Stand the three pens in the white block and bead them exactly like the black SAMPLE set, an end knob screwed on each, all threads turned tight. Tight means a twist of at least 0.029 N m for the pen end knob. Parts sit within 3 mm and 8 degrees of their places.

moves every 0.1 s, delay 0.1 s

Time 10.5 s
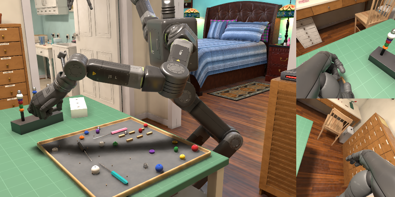C516 R404484668500600499404500473096t515488623i521606624m504606625r487607622l472604602e486467718 L420580473483587546586491550013t517473606i517433608m506457574r490460566l478461560e526547475

L539525473492498499500
L540524473491499499500
L541523475489501499500
L539521478489502498500
L533517485490503498500
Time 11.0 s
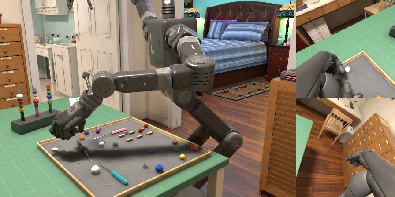C516 R405484668500600499404499473096t515488623i521606624m504606625r487607622l472604602e486467718 L441593459485594530586498551013t517473606i517433608m506457574r490460566l478461560e546539472

L523513491492503498500
L513508495495502499500
L506504498
hold
hold
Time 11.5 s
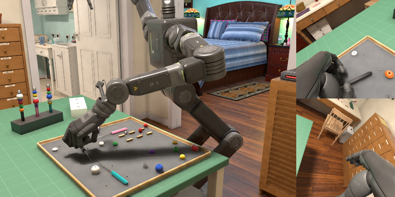C516 R405484668500600499404499473096t515488623i521606624m504606625r487607622l472604602e486467718 L448598456487597523587500549013t517473606i517433608m506457574r490460566l478461560e551533472

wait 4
L499498501
hold
hold
hold
L503508500500502500500
L505516499500503500500
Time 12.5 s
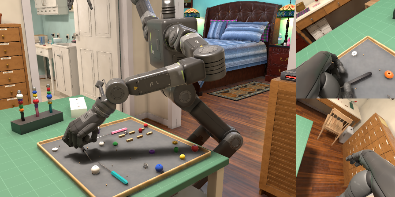C516 R405484668500600499404499473096t515488623i521606624m504606625r487607622l472604602e486467718 L448597457487597523588500548013t517473606i517433608m506457574r490460566l478461560e551534472

L504514500
L501507500
hold
hold
hold
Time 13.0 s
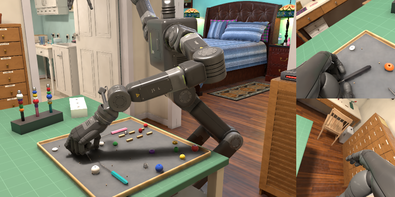C516 R405484668500600499404499473096t515488623i521606624m504606625r487607622l472604602e486467718 L449603456488596523589500546013t517473606i517433608m506457574r490460566l478461560e551535472

L500500501
L500502500
L500504500
L499504500
L500499500
L500499501
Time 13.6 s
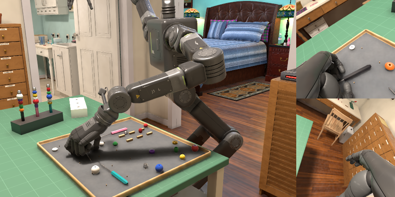C516 R405484668500600499404499473096t515488623i521606624m504606625r487607622l472604602e486467718 L450604456488596523589500546013t517473606i517433608m506457574r490460566l478461560e550536472

hold
hold
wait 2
L499500501
L499501501499501499500
hold
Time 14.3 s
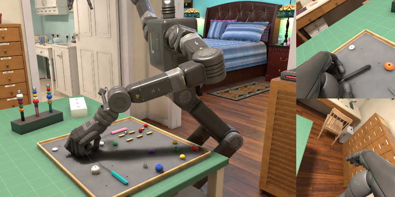C516 R405484668500600499404499473096t515488623i521606624m504606625r487607622l472604602e486467718 L449604456488597523589500546013t517473606i517433608m506457574r490460566l478461560e550536472

hold
L499500501t500499500
L499500502
hold
Lt500500501
L500501501
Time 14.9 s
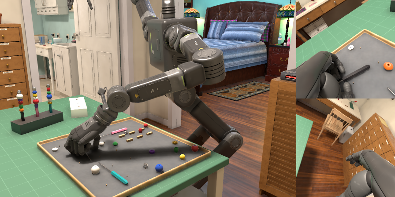C516 R405484668500600499404499473096t515488623i521606624m504606625r487607622l472604602e486467718 L449604457489597522589500546012t517472606i517433608m506457574r490460566l478461560e550536472

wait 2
Lt500496500i500505500
hold
Li500505500
Li501505500
Lt500498500i501505500
Li501505500
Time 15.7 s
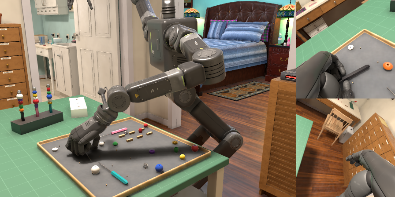C516 R405484668500600499404499473096t515488623i521606624m504606625r487607622l472604602e486467718 L449604457489597522589500545005t517468606i518440608m506457574r490460566l478461560e550536472

Lt500497500i500505500
Lt500497500i500505500
Lt500501500i500501500
Lt501498498i501503497m500500499r500500499l500500499
Lm500500497r500500497l501500497
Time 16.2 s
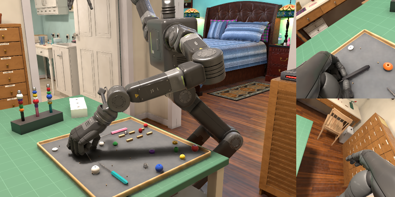C516 R405484668500600499404499473096t515488623i521606624m504606625r487607622l472604602e486467718 L449604457489597522589500545001t518467606i519444608m506457574r490460566l478461560e550536472

Lt500496499i500504499
Lm500500497r500500497l501500497
Lm500500497r500499498l500499498
hold
L499498500
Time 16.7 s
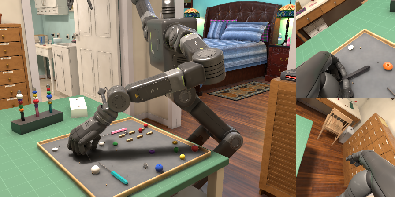C516 R405484668500600499404499473096t515488623i521606624m504606625r487607622l472604602e486467718 L449604457489597522589500546000t518466606i519444608m506457569r490459562l479460556e550536472

L500494500
L500487502
L499479506499502499500t500495498i501505498r500500499
L497475518497507496500i501505497m500499499r500500498l500500499
L496476536495513491500m500500497r500500497l500500498
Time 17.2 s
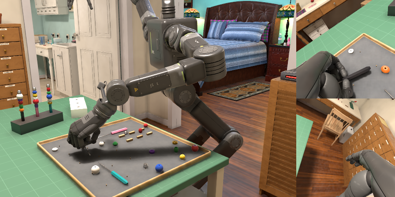C516 R405484668500600499404499473096t515488623i521606624m504606625r487607622l472604602e486467718 L449596460492597521591498542000t518465606i519445608m506456569r490459561l479460555e551533472

L494480549493518489500t500495498
L491484554490521489500t500494497i501506496m500500497r500499497l500499498
L489486554489521490500t501493497i502507496m500499497l500499498
L486485555487522492500t501492496
L484485554486522494500t501491496i502509495m500499498r499499498l500499498
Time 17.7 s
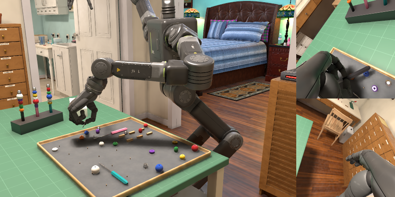C516 R405484668500600499404499473096t515488623i521606624m504606625r487607622l472604602e486467718 L445589484514599505598486512000t518465606i519445608m507456564r490458557l478459552e542541472

L482485553485521496500t501490495
L480485553484521498500i500510494
L479485551484521500500
L478486550483520502500t501492496i500508495
L476486550482520504500t501494498i501506497
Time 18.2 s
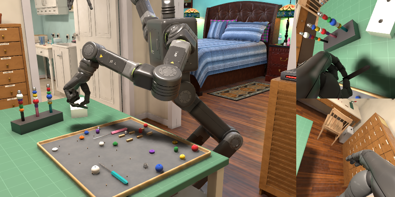C516 R404484668500600499404500473096t515488623i521606624m504606625r487607622l472604602e486467718 L432580512512594467595479477000t518465606i519445608m507455563r490457556l478458551e511552480

L476487548482518506500t501496498i501505497
L477487548482517508500e458499525
L478488549482516511500t500495498l501500501e461497526
L479489549482516513500m500500501r500500501
L481490550482515514500t500494497i501506496
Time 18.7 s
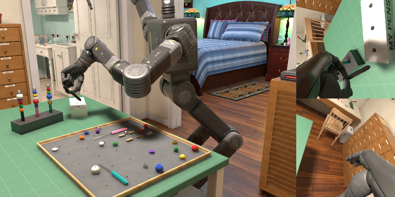C516 R404484669500600499404500473096t515488623i521606624m504606625r487607622l472604602e486467718 L418573537484576437587481455000t518465606i519445609m507455563r490457556l478458551e489552494

L484491550483514515500t500495498i501505497
L488492551484513517500
L492495552485512519500
L497498552486511521500
L502503550487511522500i501506496m500500499r500500499e485507531
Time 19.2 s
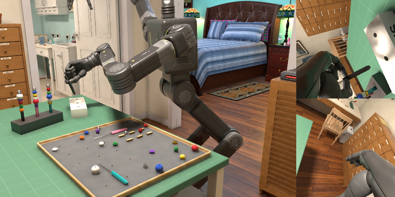C516 R404484669500600499404500473096t515488623i521606624m504606625r487607622l472604602e486467718 L410569564450544426580491440000t518465607i519445609m506455564r490457557l478458552e475554511

L505509543490509519500e490508527
L506515530493507514500i500505497e496511520
L505517516496504508500e500511512
L502513505i501505497m500500501
L500506500
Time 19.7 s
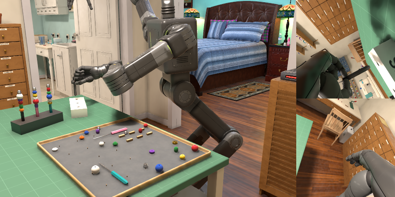C516 R404484669500600499404500473096t515488623i521606624m504606625r487607622l472604602e486467718 L411575578435522428574499433000t518465607i519445609m507455563r490458556l478458552e472559520

hold
hold
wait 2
L501499499
L502499498
hold
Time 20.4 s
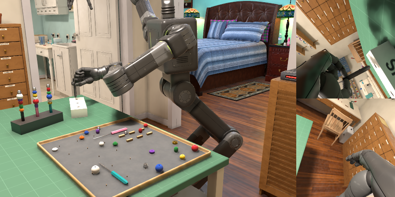C516 R404484669500600499404500473096t515488623i521606624m504606625r487607622l472604602e486467718 L411575578435523428574499433000t518465607i519445609m507455564r490458556l478458552e472559520

hold
hold
L503501499
L505502499499500499500
L504503499
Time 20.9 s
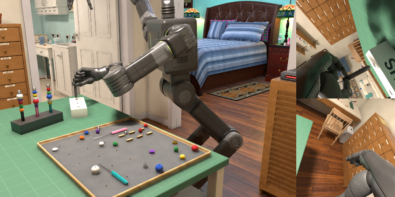C516 R404484669500600499404500473096t515488623i521606624m504606625r487607622l472604602e486467718 L412576578435523428574499433000t518465607i519445609m507455564r490458556l478458552e473559519

L502503499
hold
hold
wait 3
L501501499
L501503499
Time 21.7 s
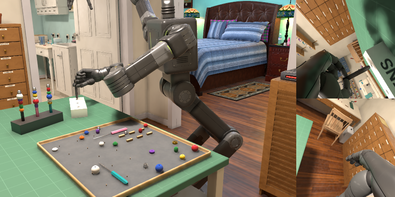C516 R404484669500600499404500473096t515488623i521606624m504606625r487607622l472604602e486467718 L412577578435523427574498433000t518465607i519445609m507455564r490458556l478458552e473560519

L500505499
L500505500
L501505500
L501504499
L501505499
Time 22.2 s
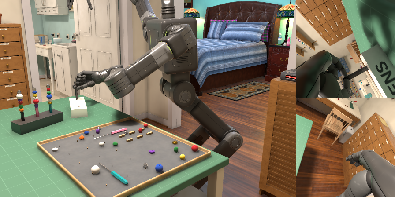C516 R404484669500600499404500473096t515488623i521606624m504606625r487607622l472604602e486467718 L412580578435523427574498433000t518465607i519445609m507455564r490458556l478458552e474561520

L500505499
L501505499
L501505499
L501505499
L501505499
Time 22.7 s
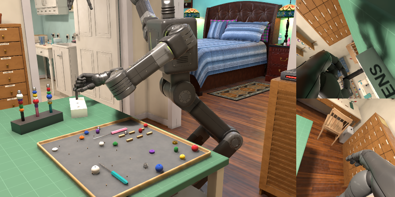C516 R404484669500600499404500473096t515488623i521606624m504606625r487607622l472604602e486467718 L412583578435523427574498433000t518465607i519445609m507455564r490458556l478458552e475563520

L501505499
L500505499
hold
L501501500
hold
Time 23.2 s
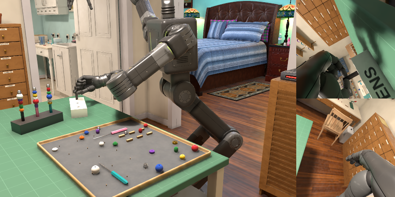C516 R404484669500600499404500473096t515488623i521606624m504606625r487607622l472604602e486467718 L412585578435523427574498433000t518465607i519445609m507455564r490458556l478458552e475564520

L501499499
hold
Lt500498499i500503498
Lt499500500i500501500
Lt500501500i500499500
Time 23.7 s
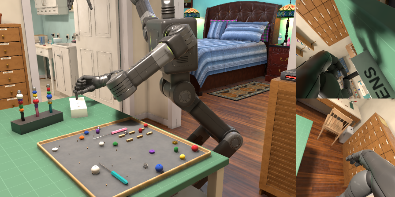C516 R404484669500600499404500473096t515488623i521606624m504606625r487607622l472604602e486467718 L412585578435523427574498433000t518465607i519445609m507455564r490458556l478458552e475564520

Lt500502500i500498500
Lt500503500i500497500
Lt500504500i499494500m500500502r500501501l500501501
Lt500508500i499489499m500501505r500501504
Lm500501507l501503503
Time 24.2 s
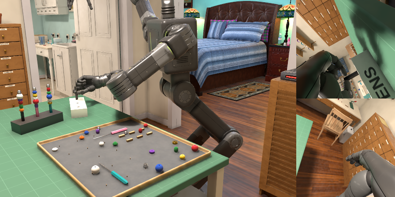C516 R404484669500600499404500473096t515488623i521606624m504606625r487607622l472604602e486467718 L412585578435523427574498433006t517469607i518440609m507455565r490458557l478459552e475564520

Lt500503500m500501507r500501507l500501503
Ll501501506
Lm500500503r500501505
Lr500500502
L501495500r500500501
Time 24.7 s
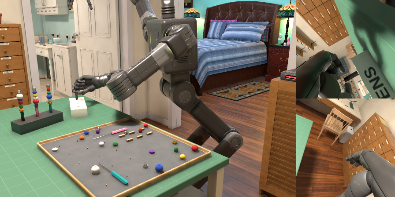C516 R404484669500600499404500473096t515488623i521606624m504606625r487607622l472604602e486467718 L412585578435523427574498433014t517474607i518432608m507456574r490460566l479461559e475563520

L501488500l500500501e495493500
L500477499e493488500
L500467499e492486499
L501458499e491483500
L501451499e489479501
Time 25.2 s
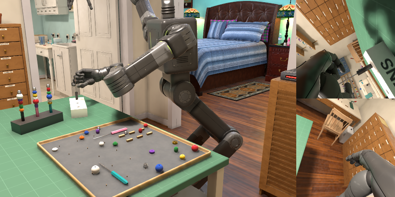C516 R404484669500600499404500473096t515488623i521606624m504606625r487607622l472604602e486467718 L412572578435523428574498433014t517474607i518432608m507456574r490460566l479461560e472557519

L500452499e489479502
L501460500e490482503
L501472500
L501483499
L500492499
